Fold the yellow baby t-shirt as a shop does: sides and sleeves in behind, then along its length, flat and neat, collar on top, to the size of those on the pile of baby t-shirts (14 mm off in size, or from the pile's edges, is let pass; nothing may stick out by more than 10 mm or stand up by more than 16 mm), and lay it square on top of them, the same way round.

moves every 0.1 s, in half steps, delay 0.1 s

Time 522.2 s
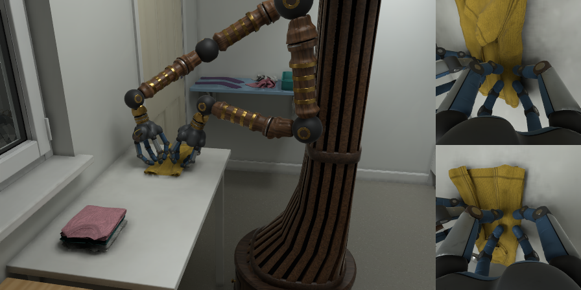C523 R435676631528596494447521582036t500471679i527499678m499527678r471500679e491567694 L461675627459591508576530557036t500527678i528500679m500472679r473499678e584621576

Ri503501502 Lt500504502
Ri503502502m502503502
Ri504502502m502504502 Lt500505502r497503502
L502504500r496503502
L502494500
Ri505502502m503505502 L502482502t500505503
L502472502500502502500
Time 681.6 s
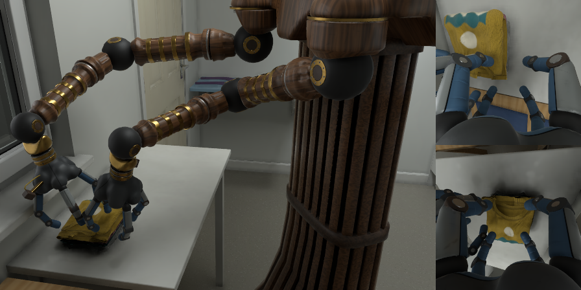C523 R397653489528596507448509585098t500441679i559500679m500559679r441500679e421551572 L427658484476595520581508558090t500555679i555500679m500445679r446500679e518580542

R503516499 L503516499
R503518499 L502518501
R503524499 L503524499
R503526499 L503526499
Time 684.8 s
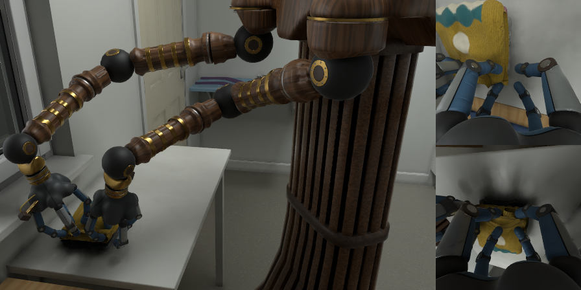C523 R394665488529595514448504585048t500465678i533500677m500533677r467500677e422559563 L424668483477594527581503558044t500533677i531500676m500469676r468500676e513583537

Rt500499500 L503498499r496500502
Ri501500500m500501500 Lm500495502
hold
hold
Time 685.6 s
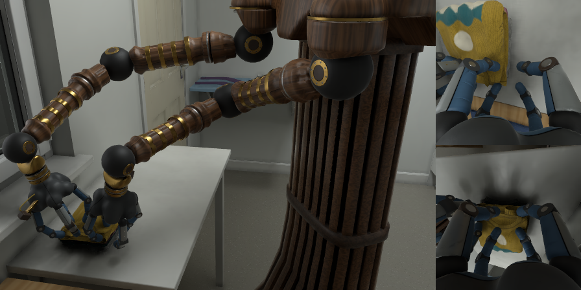C523 R394664488529595514448504585057t500462679i538500679m500538679r462500679e421558562 L424667483477594527581503558057t500539679i538500679m500462679r461500679e513583538

R501472498i502500500m500502500 L503474497i502500500r498500500
R503466497 L503468497
R503462497 L503462499
R503460499502498501500 L501458498
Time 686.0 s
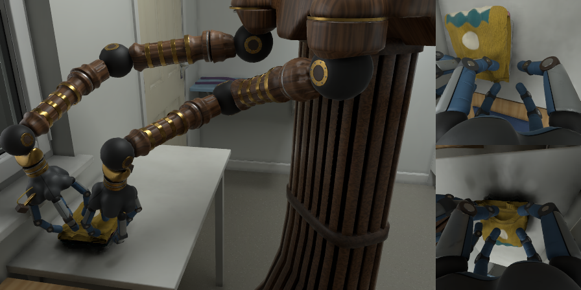C523 R393658487529595514448504585062t500459679i540500679m500540679r459500679e421555563 L424661483477594526581503558061t500540679i540500679m500459679r460500679e512581538

R503460499502498507500e498470506 L503460499
R504464499500498513500e498464512 L502464501497500501500e497480508
R503466503499498515500 L501464503496500501500
R501468504499498515500 L501464503496500501500
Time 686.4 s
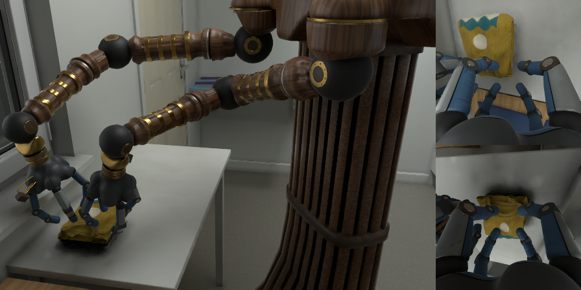C523 R393650488523596515447500584062t500459679i540500679m500540679r459500679e420548566 L423653483477594525581505558062t500540679i540500679m500459679r459500679e512577540

R501470504499498515500 L502466501496500501500
R498470506501496515500 L499466502496500501500
R497472508500496517500 L499468504496500501500e506506502
R499474508499498516500 L500468506496500501500e508510501
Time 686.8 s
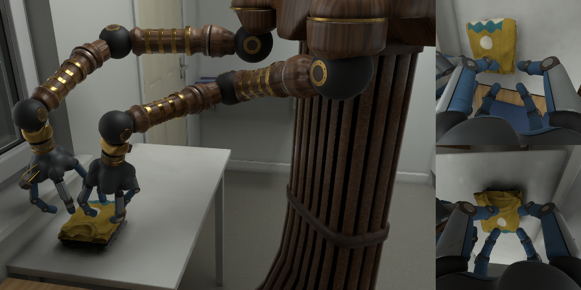C523 R392644489511598515445494583062t500459679i540500679m500541679r459500679e420541570 L423645484476595522581507558062t500540679i540500679m500459679r459500679e514574542

R498476512499498515500 L500470506496500501500e507500505
R496478511499498515500 L498472506495500502500
R498486506501498509500 L499482502
hold
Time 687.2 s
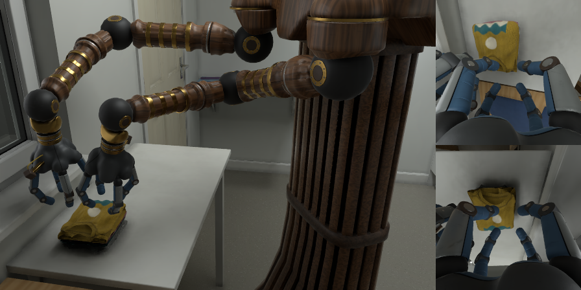C523 R391639492499599514445488582062t500459679i540500679m500541679r459500679e421535575 L422639485475595518581510558062t500540679i540500679m500459679r459500679e516574543

hold
hold
R502506475503502499500e497512467 L503508478503500497500
R502514450504502495500e495518435 L502518456504502495500
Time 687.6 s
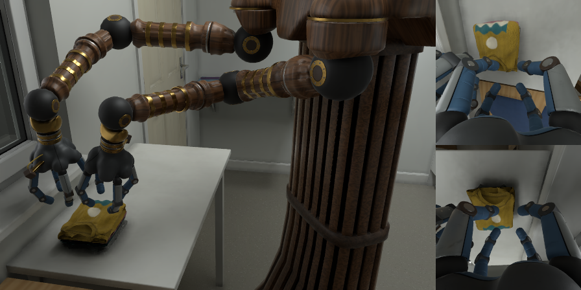C523 R390639491499599515445487582062t500459679i540500679m500541679r459500679e421534575 L422639485476595519581509558062t500540679i540500679m500459679r459500679e516574543

R502520439506500494500 L498524444506502494500
R503522444506500494500 L499524449506502494500
R502522450506502494500 L501524456506500494500
R502520456506502496500 L500524462506500494500
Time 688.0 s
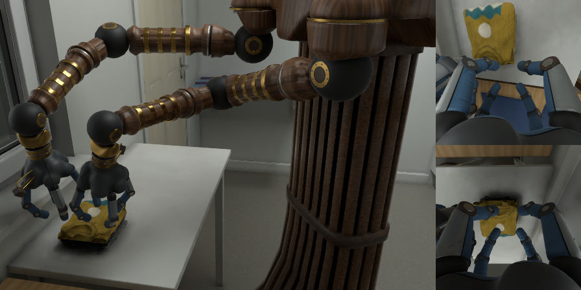C523 R390644479505598519445487582062t500459679i540500679m500541679r459500679e420539560 L422645474481595523582503557062t500540679i540500679m500459679r459500679e507576537

R503522461504500495500 L502524465506502494500
R502524465504500495500 L503526467506502494500e460506463
R502526469506502494500 L502528471505500493500e466508465
R502528475506502494500 L500528477505500493500e469510466
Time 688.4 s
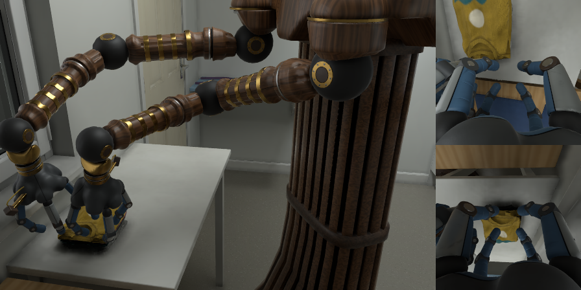C523 R390649471510597523445486582062t500459679i540500679m500541679r459500679e421546548 L422651467486595528582496556062t500540679i540500679m500459679r459500679e499578529

R502530482506500496500 L501530484506502494500e473510469
R501528490505500498500 L501530490506502496500
R502530494503500499500 L500534494
R501534496 L501536498
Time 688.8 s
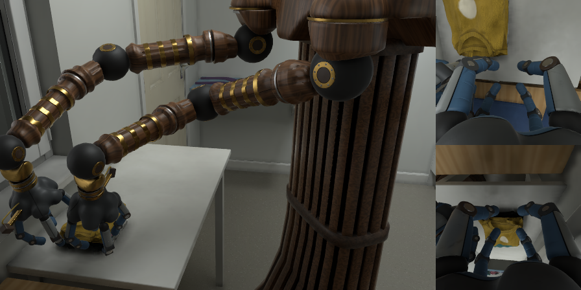C523 R390656468514595527445485582062t500459679i540500679m500541679r459500679e424552538 L422658464490594531583490555062t500540679i540500679m500459679r459500679e494580524

R503540499500500500500e510528482 L503540499
R503540499e510528478 L503540497
R503536499e509526480 L503536497
R504530499 L503530499
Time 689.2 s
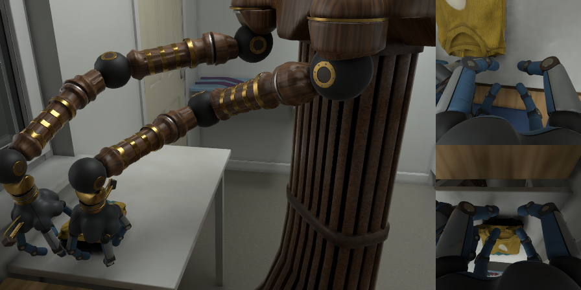C523 R390665468515595527445485582062t500459679i540500679m500541679r459500679e425557534 L421667463490594531583490555062t500540679i540500679m500459679r459500679e494585522

R504522501 L504522501
R502516505 L502516505
R504512508 L504510508
R505508510 L504506508
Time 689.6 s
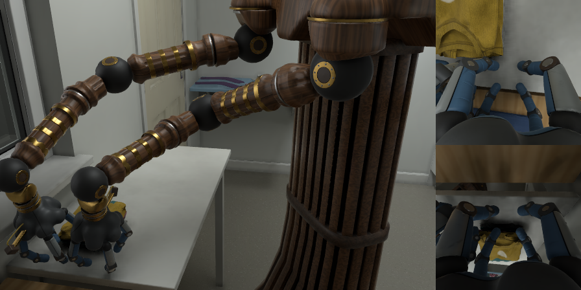C523 R390670468514595527445485582062t500459679i540500679m500541679r459500679e426561534 L422672464490594531583490555062t500540679i540500679m500459679r459500679e495587521

R506504508 L504502508
R504500508 L504500508
R504498506 L504498506
R504496506 L504498506
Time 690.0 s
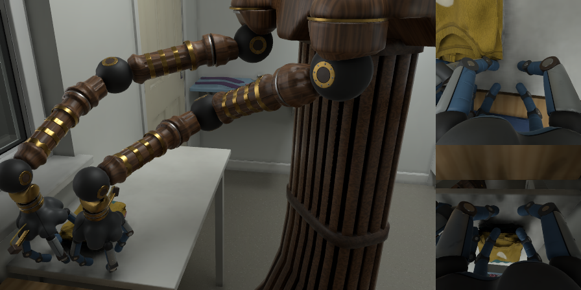C523 R391671470514595527445485582062t500459679i540500679m500541679r459500679e426561536 L422673466490594531583490555062t500540679i540500679m500459679r459500679e496588522

R504496506 L504498506
R504498506 L504498506
R504498508 L504498506
R504498508 L504498506
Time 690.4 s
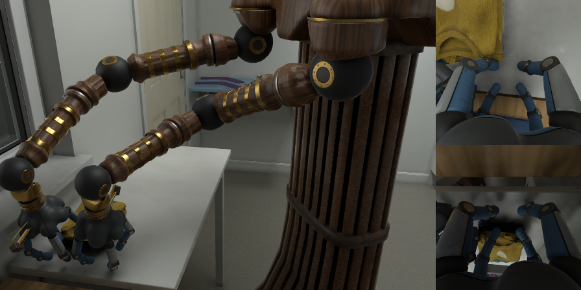C523 R391671472514595527445485582062t500459679i540500679m500541679r459500679e425561537 L422672468490594531583490555062t500540679i540500679m500459679r459500679e497587523

R504498506 L502498505
R504498506 L502498505
R504496506 L504498506
R504496506 L504498506e494492498
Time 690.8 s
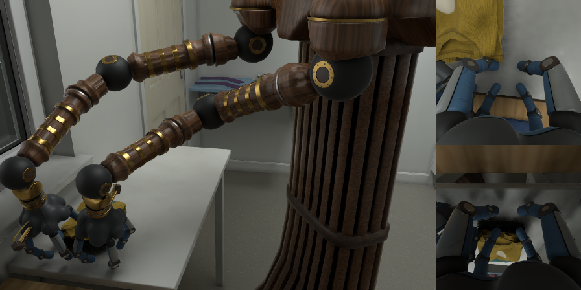C523 R391671473514595527445485582062t500459679i540500679m500540679r459500679e424561539 L423672469490594531583490555062t500540679i540500679m500459679r459500679e498587524

R504496506 L502498505
R504498506 L502496505
R504498506
R502496505 L503496503
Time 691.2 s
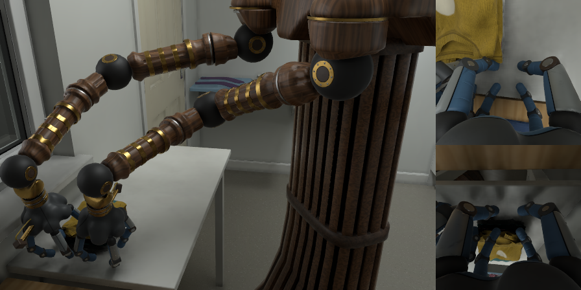C523 R392671475514595527445485582062t500459679i540500679m500540679r459500679e424560541 L423672470490594531583490555062t500540679i540500679m500459679r459500679e498586525

R503496503
hold
hold
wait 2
R501498492 L501498492
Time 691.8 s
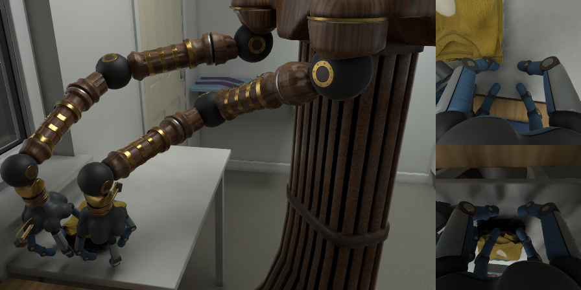C523 R392670475514595527445485582062t500459679i540500679m500540679r459500679e424560542 L423672471490594531583490555062t500540679i540500679m500459679r459500679e499586525

R499496485 L500498487
R500496483 L499496485
R501494485 L500494487
R502486488 L501486490
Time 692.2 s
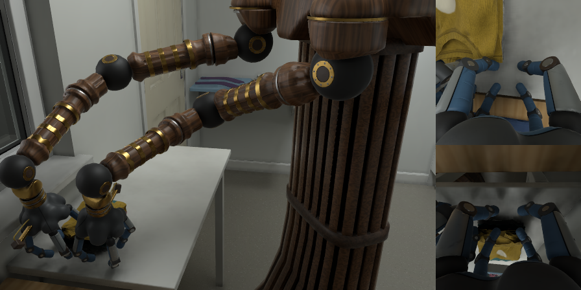C523 R391670473514595527445485582062t500459679i540500679m500540679r459500679e424560539 L422672468490594531583490555062t500540679i540500679m500459679r459500679e497586524

R501478490 L501478492
R501466492e499484489 L502466494
R503458492e498476493 L502458494
R502452494e498474495 L502456494
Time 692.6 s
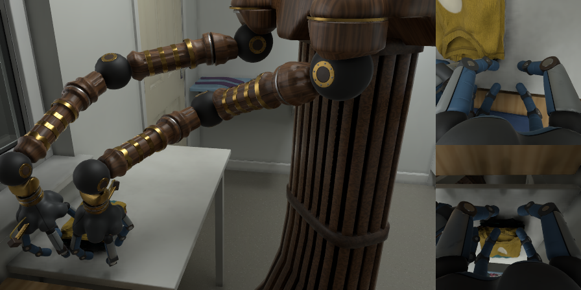C523 R391666471514595527445485582062t500459679i540500679m500540679r459500679e424558538 L422667467490594531583490555062t500540679i540500679m500459679r459500679e496585524

R501456496 L501458496
R502460501497500503500 L502460501497500501500
R504466506496500505500 L502464505496498505500
R502466511494500506500 L504466512495498507500
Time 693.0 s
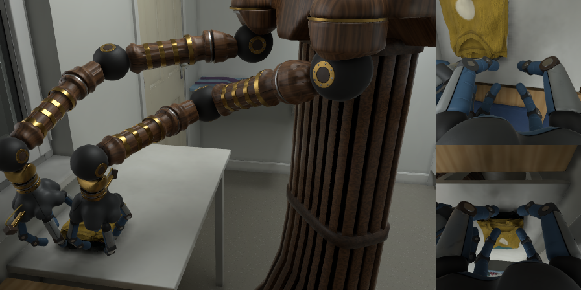C523 R391657470513596526445485582062t500459679i540500679m500540679r459500679e423552540 L422658466490595530583491556062t500540679i540500679m500459679r459500679e496581525

R503466516494498506500 L503466516494500506500e514484520
R502468524495498507500 L504466520494500506500
R503468528495500507500 L504468525495498507500
R503470533494500504500 L505470527495498507500
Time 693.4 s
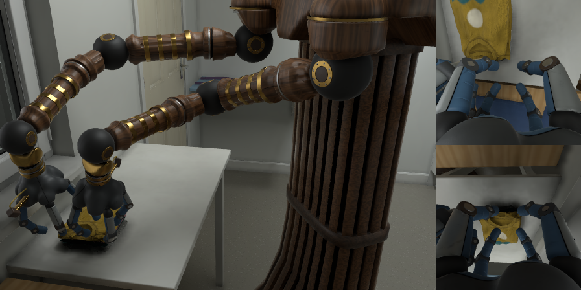C523 R391650474508597522445486582062t500459679i540500679m500540679r459500679e421545550 L422651470485595526583498556062t500540679i540500679m500459679r459500679e501578531

R502468537494498504500e497472552 L503468533494500506500e514496509
R503470541494498506500e499470552 L502468537494500506500e531488528
R503472546495500507500 L505470540494498506500
R504474550496500505500 L506470544495498507500
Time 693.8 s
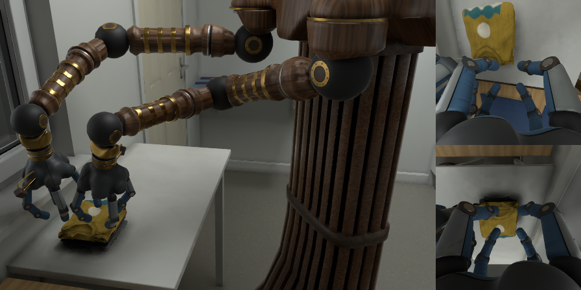C523 R390644482503598518444487582062t500459679i540500679m500540679r459500679e420538562 L422644477480595522582504557062t500540679i540500679m500459679r459500679e508576537

R504474550494498504500 L505474542495498507500e540510520
R502484530 L503484527e525516509
R501494509
L501498496500500500500
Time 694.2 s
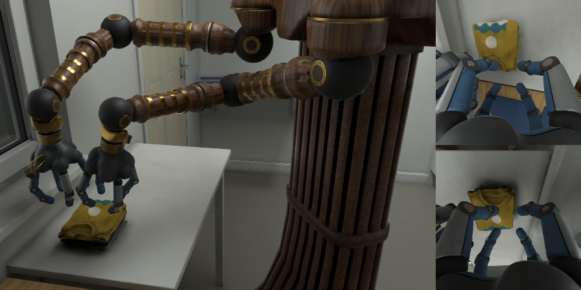C523 R391639492499599514444488582062t500459679i540500679m500540679r459500679e421533575 L423639485476595519581509558062t500540679i540500679m500459679r459500679e517576543

hold
hold
L504498501
R504496501
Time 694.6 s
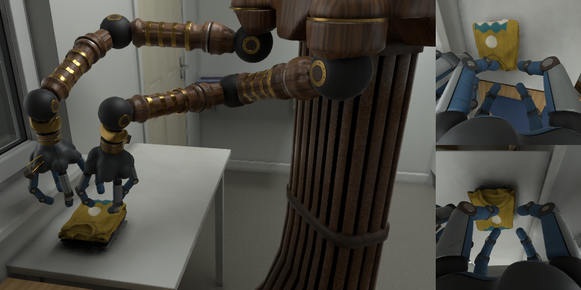C523 R390639491500599514444488582062t500459679i540500679m500540679r459500679e421534575 L422639485476595518581509558062t500540679i540500679m500459679r459500679e517576543

R504498501 L504498501
hold
R503498499
hold
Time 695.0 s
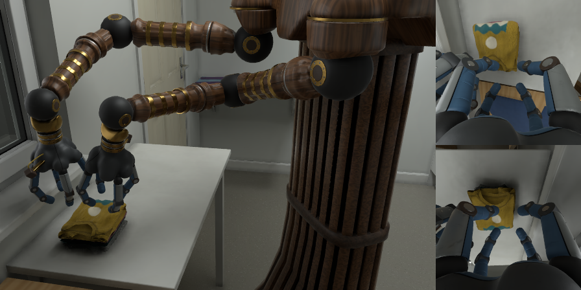C523 R391639492500599514444488582062t500459679i540500679m500540679r459500679e421533575 L423639485476595518581509558062t500540679i540500679m500459679r459500679e517576543

hold
R512500521493500502500 L508504520493500502500
R520502541487500502500 L516508539486500504500
R522504552482500502500e515502586 L519508549483500507500
R522504548480500502500 L518508546483500507500
